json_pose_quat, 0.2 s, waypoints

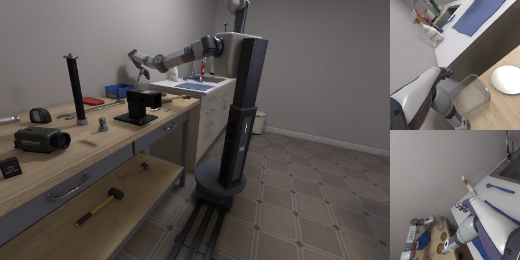R 508 -93 1326, -1 94 -34, 98 -6 -21, 96, tips 15 -12 123, 21 106 124, 4 106 125, -13 107 122, -28 104 102. L 662 448 978, 8 4 -100, -52 85 -1, 96, tips 15 21 118, 21 -115 119, 4 -115 120, -12 -115 116, -28 -113 96. Base. Camera -944 962 1229, 76 -52 -39, -54 -84 8
{"right": {"position": [0.508, -0.093, 1.326], "rotation": [0.453, -0.636, -0.513, -0.356], "gripper": 0.096, "thumb": [0.015, -0.012, 0.123], "index": [0.021, 0.106, 0.124], "middle": [0.004, 0.106, 0.125], "ring": [-0.013, 0.107, 0.122], "little": [-0.028, 0.104, 0.102]}, "left": {"position": [0.662, 0.448, 0.978], "rotation": [0.041, -0.272, 0.961, 0.008], "gripper": 0.096, "thumb": [0.015, 0.021, 0.118], "index": [0.021, -0.115, 0.119], "middle": [0.004, -0.115, 0.120], "ring": [-0.012, -0.115, 0.116], "little": [-0.028, -0.113, 0.096]}, "base": [0.000, 0.000, 0.000]}

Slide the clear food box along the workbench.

{"left": {"position": [0.663, 0.449, 0.955], "rotation": [0.041, -0.272, 0.961, 0.012], "little": [-0.028, -0.114, 0.096]}}
